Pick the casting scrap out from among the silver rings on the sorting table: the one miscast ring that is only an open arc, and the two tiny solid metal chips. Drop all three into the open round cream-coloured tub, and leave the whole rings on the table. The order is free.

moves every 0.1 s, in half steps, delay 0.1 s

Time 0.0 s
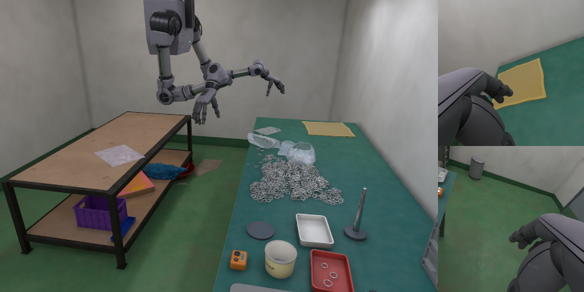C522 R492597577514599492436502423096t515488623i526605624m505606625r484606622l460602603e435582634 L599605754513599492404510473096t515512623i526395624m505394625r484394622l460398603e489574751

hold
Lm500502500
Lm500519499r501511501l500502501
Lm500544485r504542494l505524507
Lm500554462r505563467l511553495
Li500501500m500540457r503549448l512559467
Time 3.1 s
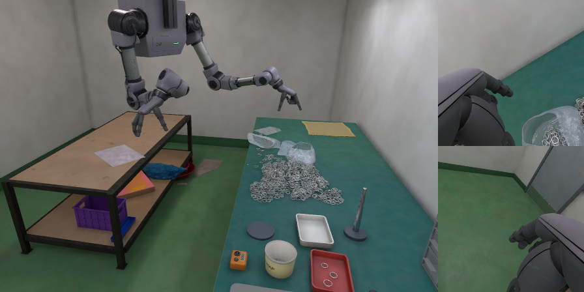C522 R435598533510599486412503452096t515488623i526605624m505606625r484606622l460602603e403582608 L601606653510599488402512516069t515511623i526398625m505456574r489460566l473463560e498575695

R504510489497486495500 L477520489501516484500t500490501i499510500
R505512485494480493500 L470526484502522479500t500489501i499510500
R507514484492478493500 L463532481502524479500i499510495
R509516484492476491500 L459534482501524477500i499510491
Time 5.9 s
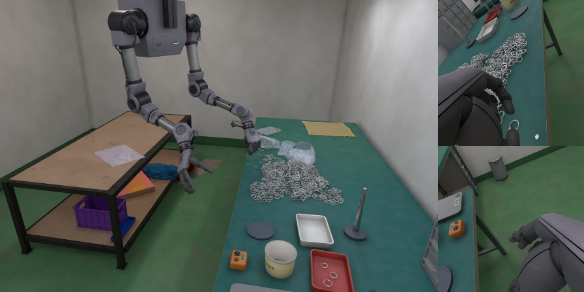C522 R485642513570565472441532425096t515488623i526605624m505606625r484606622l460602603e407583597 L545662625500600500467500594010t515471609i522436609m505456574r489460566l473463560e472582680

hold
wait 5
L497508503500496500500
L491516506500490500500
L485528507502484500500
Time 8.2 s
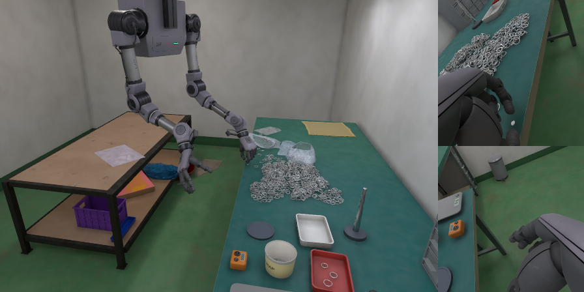C522 R485642513570565473441532425096t515488623i526605624m505606625r484606622l460602603e407583597 L541675627500600500451500587010t515471609i522436609m505456574r489460566l473463560e470582677

L505508497
L505508497
L508508498
L508508498
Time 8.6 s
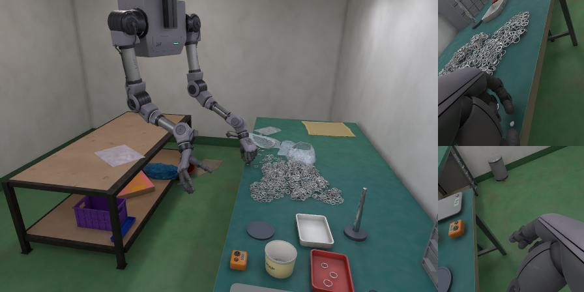C522 R485642513570565473441532425096t515488623i526605624m505606625r484606622l460602603e407583597 L542677627500600500451500587010t515471609i522436609m505456574r489460566l473463560e472582676

L505508497
L505508497
L505508497
L508508498
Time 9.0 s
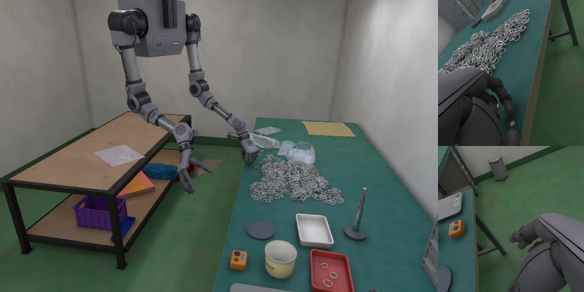C522 R485642513570565472441532425096t515488623i526605624m505606625r484606622l460602603e407583597 L543678626500600500451500587010t515471609i522436609m505456574r489460566l473463560e475582674

L506508499
L505506497
L505508497
L500500500
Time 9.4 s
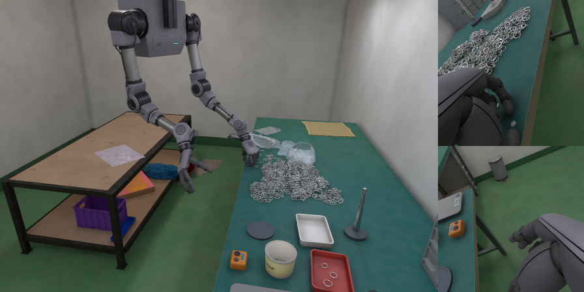C522 R485642513570565473441532425096t515488623i526605624m505606625r484606622l460602603e407583597 L545680626500600500451500587010t516471608i522436609m505456574r489460566l473463560e477581673

L500498500
hold
hold
hold
hold
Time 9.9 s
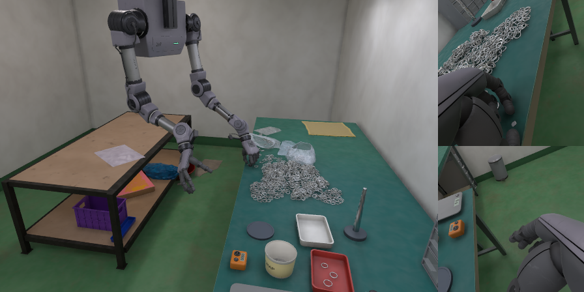C522 R485642513570565473441532425096t515488623i526605624m505606625r484606622l460602603e407583597 L545679625500600500451500587010t515471609i522436609m505456574r489460566l473463560e477581673

L502500500
hold
L502502500t500497500i500501500
Lt500493500i499504500
L500502498
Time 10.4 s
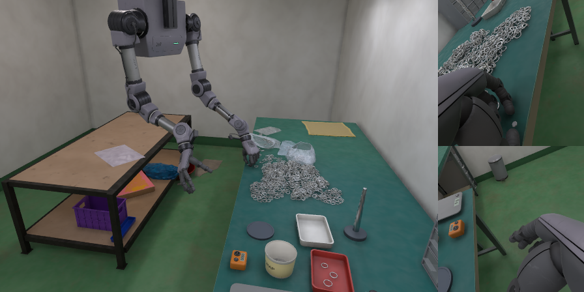C522 R485642513570565473441532425096t515488623i526605624m505606625r484606622l460602603e407583597 L545680626500600500451500587007t515469608i522438609m505456574r489460566l473463560e477581673

Lt500496500i499505500
Li499505500
Li499505500
Lt500498500i499505500
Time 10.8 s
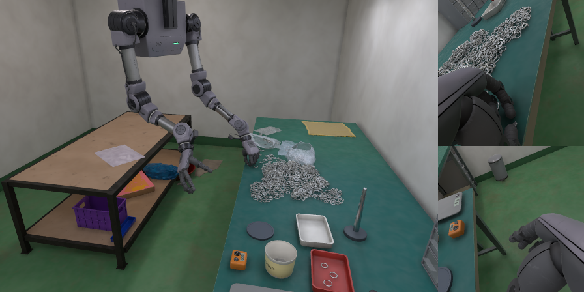C522 R485642513570565473441532425096t515488623i526605624m505606625r484606622l460602603e407583597 L545680625501600500451500587000t515465608i522444609m505456574r489460566l473463560e477581673

L498504500t500497500i499505500
Lt500496500i499505500
L498502500
Lt501499499i500501499m500500499r500500499l500500499
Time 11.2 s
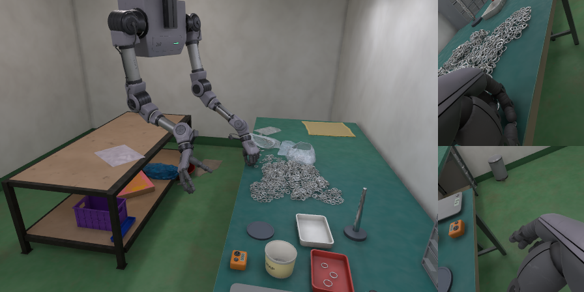C522 R485642513570565473441532425096t515488623i526605624m505606625r484606622l460602603e407583597 L545679625501600500451500587000t515464609i521448610m505456574r489460566l473463560e477581673

Li500502498m500500497r500500497l500500498
Ll500500497
Lt501497499i500503499m500500497r500500497
Lm500500497r500499498l500499498
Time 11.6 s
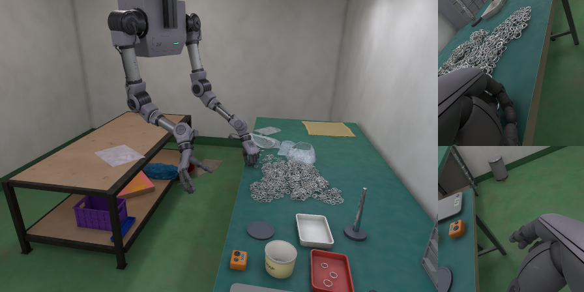C522 R485642513570565473441532425096t515488623i526605624m505606625r484606622l460602603e407583597 L545680625501600500451500587000t515464608i521448609m505456571r489460563l473463557e477581673

hold
hold
L498494500500504500500
L500486500498510500500
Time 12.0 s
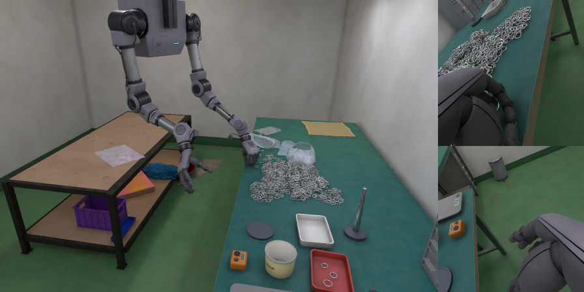C522 R485642513570565473441532425096t515488623i526605624m505606625r484606622l460602603e407583597 L545679625500600500453500588000t515464608i521448610m505456569r489459562l473462556e477581673

L502472498495516497500
L501462496494520491500t500497499i500503498m500500499r500500499l500500499
L499456494490520484500
L499454494485520479500
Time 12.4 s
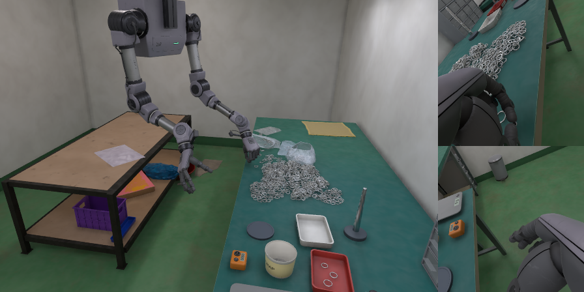C522 R485642513570565473442532425096t515488623i526605624m505606625r484606622l460602603e407583597 L545672624507600495464507593000t515464608i521448610m505456568r489459561l473462555e473582678

L499454494484520475500
L499456494484518473500
L500458492483518471500
L500458492483518471500
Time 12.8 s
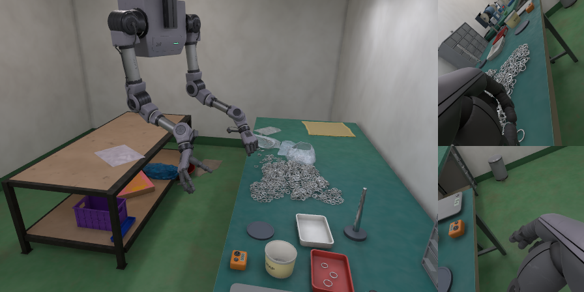C522 R485642513570565473442532425096t515488623i526605624m505606625r484606622l460602603e407583597 L545662622525595482480523595000t515464608i521448610m505456568r489459561l473462555e467583685

L500458490483516471500
L499458488486514472500
L501460485485514470500
L502460483487514468500
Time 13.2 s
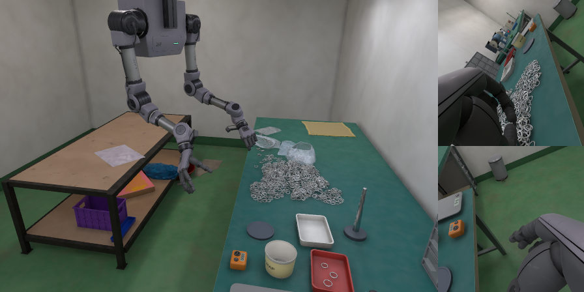C522 R485642513570565473442532425096t515488623i526605624m505606625r484606622l460602603e407583597 L546652619544584467499537593000t515464608i521448610m505456568r489459561l473462555e464583691

L504462479487514468500
L505466476487512470500
L505472476490510473500
L504478479493508479500
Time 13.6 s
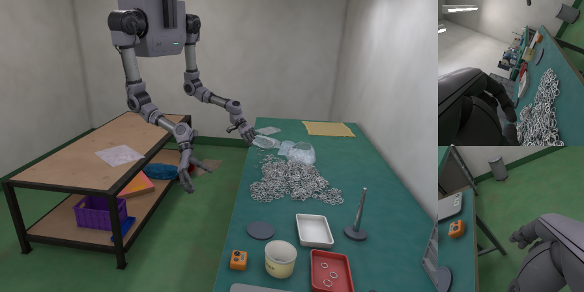C522 R485642513570565473441532425096t515488623i526605624m505606625r484606622l460602603e407583597 L548645614556572458514542590000t515464608i521448610m505456568r489459561l473462555e464583693

L502486483495506485500
L502492489496504489500
L501496496
hold
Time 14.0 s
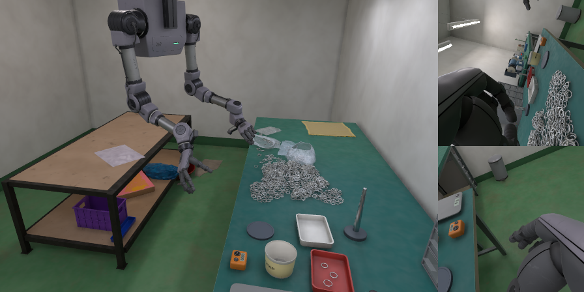C522 R485642513570565473441532425096t515488623i526605624m505606625r484606622l460602603e407583597 L548643612560566455520543588000t515464608i521448610m505456568r489459561l473462555e465583693

hold
hold
hold
B505499496
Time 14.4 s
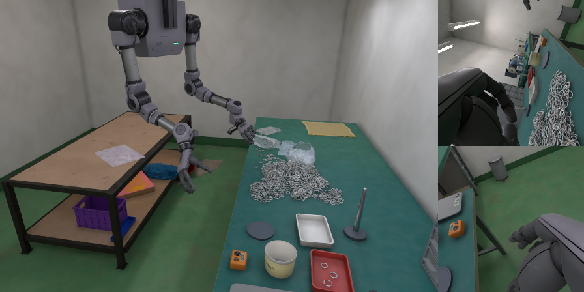C522 R485642513570565473441532425096t515488623i526605624m505606625r484606622l460602603e407583597 L548643611560566455520543588000t515464608i521448610m505456568r489459561l473462555e465583693

B513496488
B524492479
B533489471
B542486463
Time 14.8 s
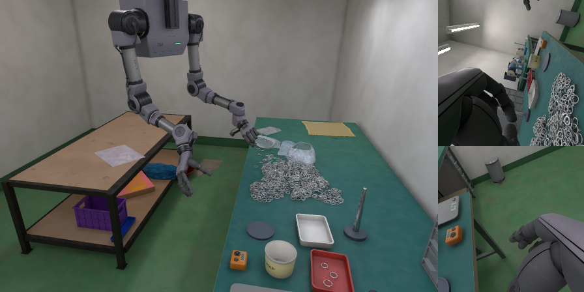C522 R483642503569565469437532429096t515488623i526605624m505606625r484606622l460602603e410583591 L552643597558566451525543587000t515464608i521448610m505456568r489459561l473462555e473583683

B548484457
B555481451
B561478446
B563477444
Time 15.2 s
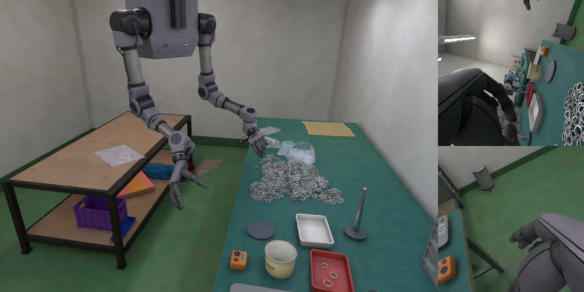C522 R477642476564565459428532438096t515488623i526605624m505606625r484606622l460602603e417583573 L558643560550565444537543583000t515464608i521448610m505456568r489459561l473462555e492583656

B565477442
B566476440
B565476441
B563477444
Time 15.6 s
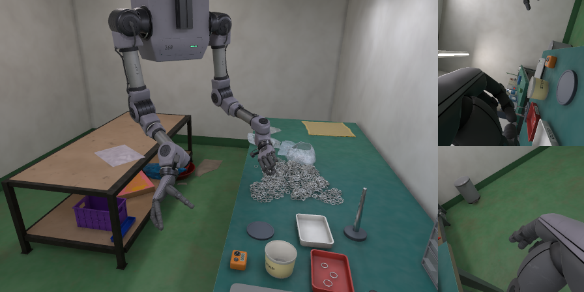C522 R464641444556565449419532451096t515488623i526605624m505606625r484606622l460602603e422583551 L559642514540565436550543575000t515464608i521448610m505456568r489459561l473462555e510583620

B560479446
B555481451
B547484458
B540486464
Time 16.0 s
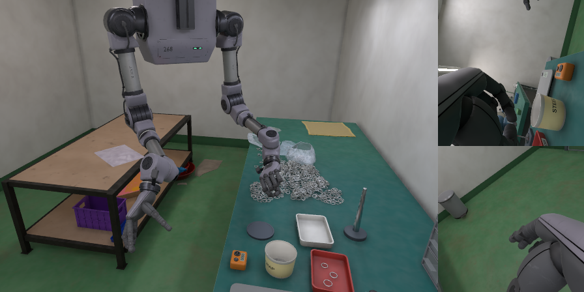C522 R449642420548565441412532464096t515488623i526605624m505606625r484606622l460602603e423583532 L552642475530566431561543567000t515464608i521448610m505456568r489459561l473462555e520583587

B533489470
B523492479
B513496488
hold
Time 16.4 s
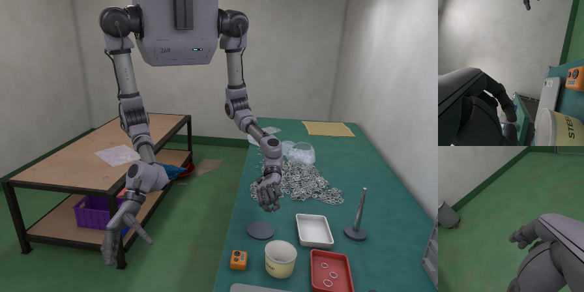C522 R440642410544565438410532470096t515488623i526605624m505606625r484606622l460602603e422583523 L547643457525566429565543563000t515464608i521448610m505456568r489459561l473462555e523583572

hold
hold
hold
hold
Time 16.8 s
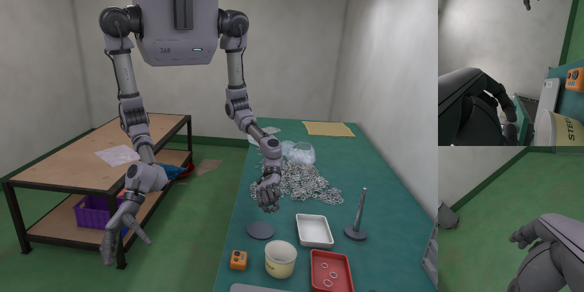C522 R441642411544565438410532470096t515488623i526605624m505606625r484606622l460602603e422583524 L548643458525566429565543563000t515464608i521448610m505456568r489459561l473462555e523583572

L502504489502502502500
L505508474506504501500
L509516449512508499500
L512526432518512496500
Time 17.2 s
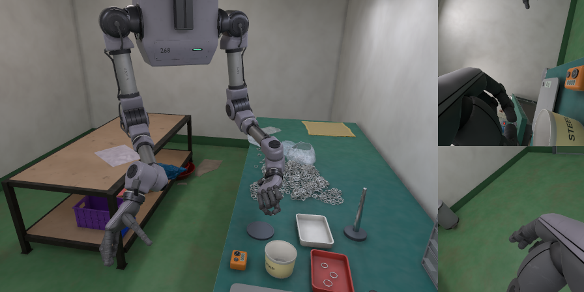C522 R441642411544565438410532470096t515488623i526605624m505606625r484606622l460602603e422583523 L548645453523569431567540563000t515464608i521448610m505456568r489459561l473462555e524583565

L515536419523514495500
L513544417529514492500
L509542430527512490500
L505534450522508489500
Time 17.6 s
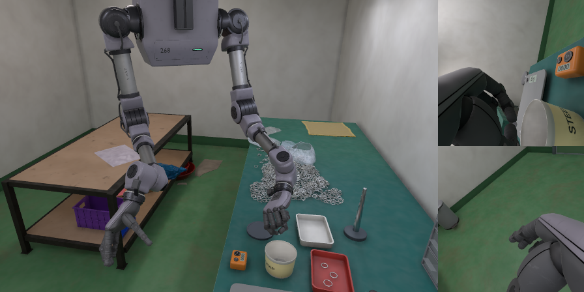C522 R441642410544565438410532470096t515488623i526605624m505606625r484606622l460602603e422583523 L551654435521580443575524561000t515464608i521448610m505456568r489459561l473462555e529577539

L503524475517502492500
L501516487511500494500
L501508494
hold
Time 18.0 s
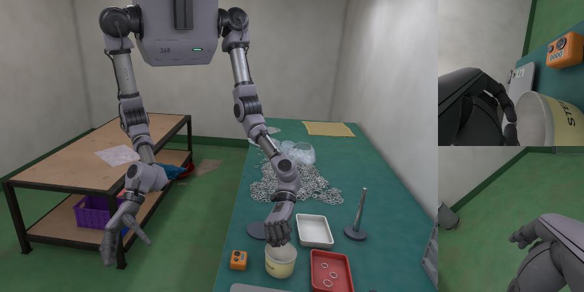C522 R441642411544565438410532470096t515488623i526605624m505606625r484606622l460602603e422583523 L552657433524582448577517562000t515464608i521448610m505456568r489459561l473462555e530573530

hold
hold
Lt502497499
hold
Lt501498499i500501499
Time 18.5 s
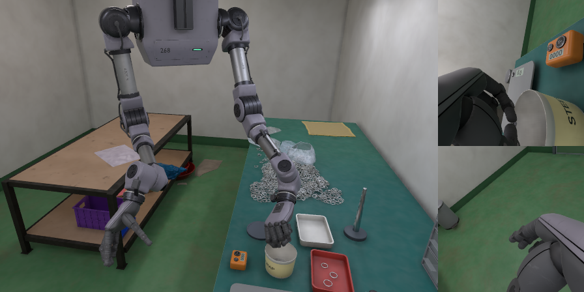C522 R441642411544565438410532470096t515488623i526605624m505606625r484606622l460602603e422583523 L552657433524582448577517562000t515464609i521448610m505456568r489459561l473462555e530573530

Lt499500500i500501500
Lt499501500i500499500
hold
Lt500502500i500497500m500500501r500500501
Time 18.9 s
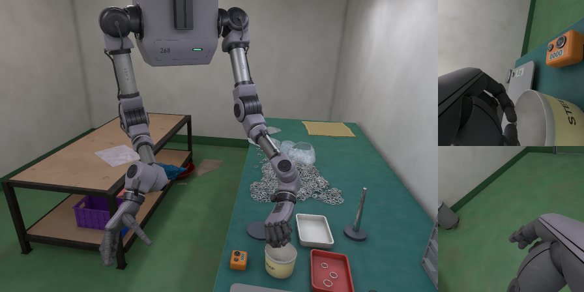C522 R441642411544565438410532470096t515488623i526605624m505606625r484606622l460602603e422583523 L552657433524582448577517562000t515464609i521448610m505456568r489459561l473462555e530573530

Lt501505500i501493500m500500503r500501503l500501502
Lt501508500i501490500m500500504r500501504l500501503
Lm500500504l500500504
Lt500502500m500500503r500500502
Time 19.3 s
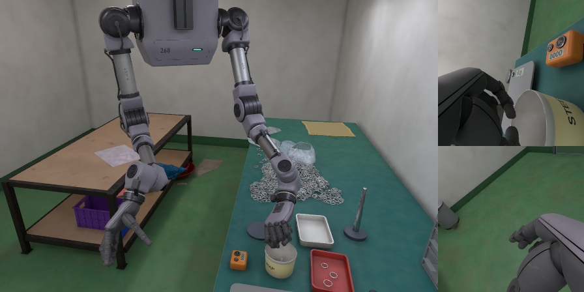C522 R441642411544565438410532470096t515488623i526605624m505606625r484606622l460602603e422583523 L552657433524582448577517562008t516470609i522439610m505456572r489460564l473463557e530573530

hold
Lr500500501
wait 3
L503496514498502498500
L508492529
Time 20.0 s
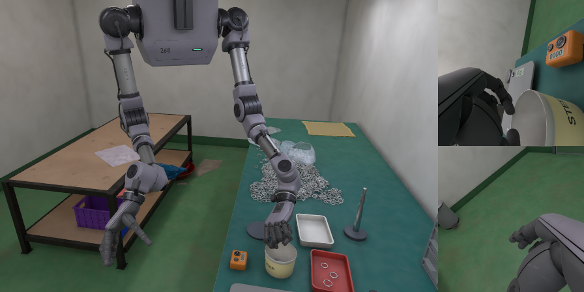C522 R441642411544565438410532470096t515488623i526605624m505606625r484606622l460602603e422583523 L552657433524582448577517562010t515471609i522437610m505456574r489460566l473462559e530574531

L514488554495502497500
L517478570490504494500
L520474590490504490500
L520472602491502486500
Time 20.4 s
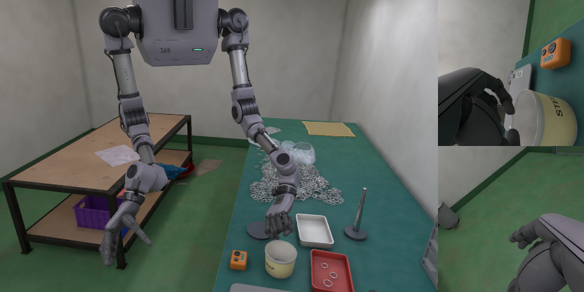C522 R441642411544565438410532470096t515488623i526605624m505606625r484606622l460602603e422583523 L555652447526578443579517559010t515471609i522437610m505456574r489460566l473462559e528581550

L521476606495500485500
L521480606496498482500
L523486606498496482500
L521490608500494482500
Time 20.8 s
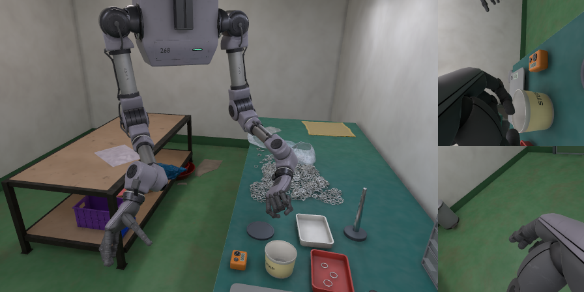C522 R441642410544565438410532470096t515488623i526605624m505606625r484606622l460602603e422583523 L560648467535573441580510559010t515471609i522437610m505456574r489460566l473462559e526582575

L524492609502494481500
L523492607504494481500
L525492605507492484500
L523494607509490486500
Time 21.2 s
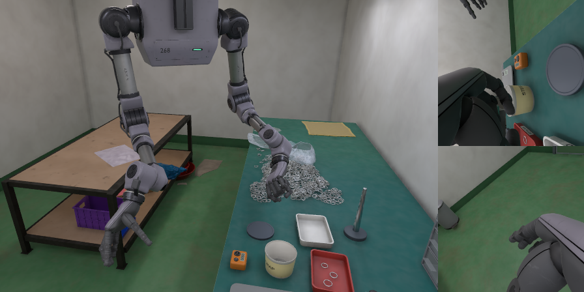C522 R441642411544565438410532470096t515488623i526605624m505606625r484606622l460602603e422583523 L565646492548569446577497563010t515471609i522437610m505456574r489460566l473462559e526577597

L523494607512490487500
L523494606512492487500
L525492605512492489500
L525494605514490491500
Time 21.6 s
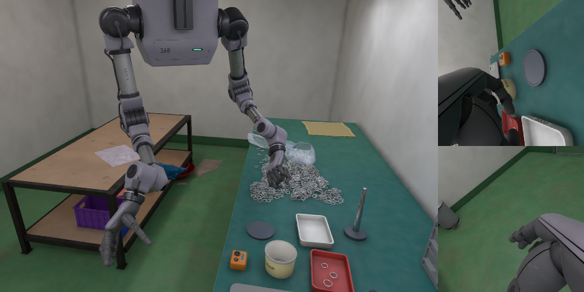C522 R441642411544565438410532470096t515488623i526605624m505606625r484606622l460602603e422583523 L570645512556569454573486567010t515471609i522437610m505456574r489460566l473462559e528568615

L524494603514490491500
L521494598512492491500
L519494588513494493500
L516494572511496496500
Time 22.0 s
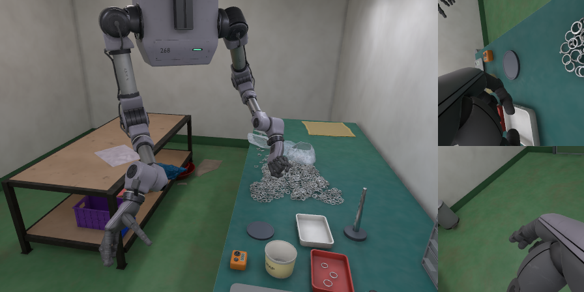C522 R441642411544565438410532470096t515488623i526605624m505606625r484606622l460602603e422583523 L575643535562570464568475569010t515471609i522437610m505456574r489460566l473462559e532556628

L511496549507498496500
L507498531
L504500518502498500500
hold
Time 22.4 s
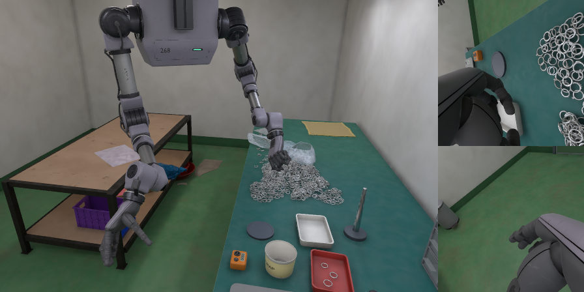C522 R441642411544565438410532470096t515488623i526605624m505606625r484606622l460602603e422583523 L577642545564570468566471569010t515471609i522437610m505456574r489460566l473462559e535550632

hold
hold
hold
B499501501
B494504508
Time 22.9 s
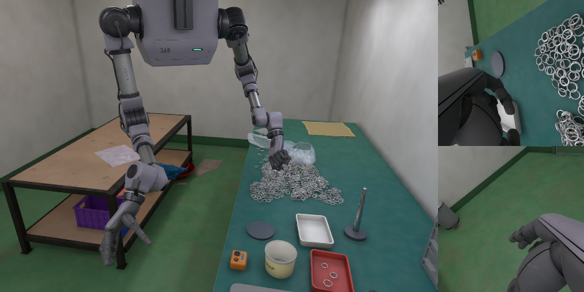C522 R441642411544565438410532470096t515488623i526605624m505606625r484606622l460602603e422583524 L577642545564570469566471569010t515471609i522437610m505456574r489460566l473462559e535550632

B485511522
B473519538
B463526552
B455531564
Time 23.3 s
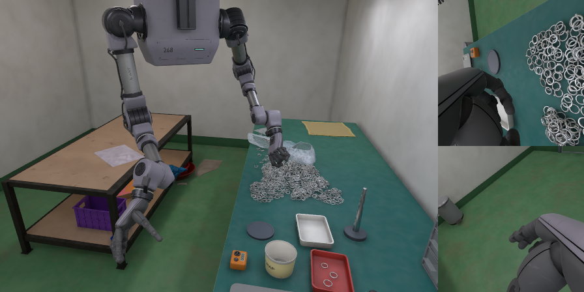C522 R457642421550565443413532461096t515488623i526605624m505606625r484606622l460602603e428583532 L580642568567570475559471575010t515471609i522437610m505456574r489460566l473462559e529550651

B450533571
B447534574
B449534571
B453532566
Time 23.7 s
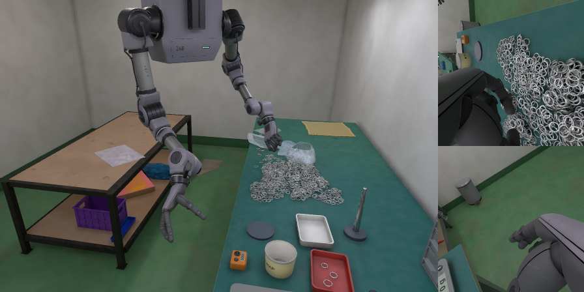C522 R489642449560566455423532444096t515488623i526605624m505606625r484606622l460602603e437583551 L578642619570571490542471586010t515471609i522437610m505456574r489460566l473462559e511550689

B460527557
B468521546
B479515531
B490507515
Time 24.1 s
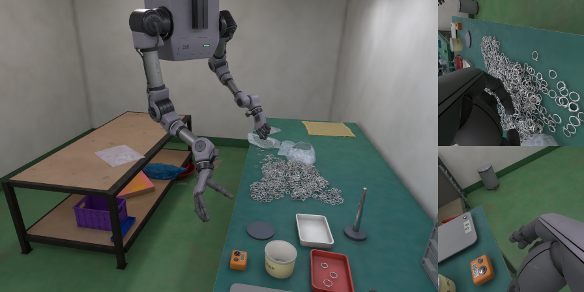C522 R505642470566566463431532434096t515488623i526605624m505606625r484606622l460602603e441583564 L571642650571571499530471591010t515471609i522437610m505456574r489460566l473462559e495550711

hold
hold
hold
hold
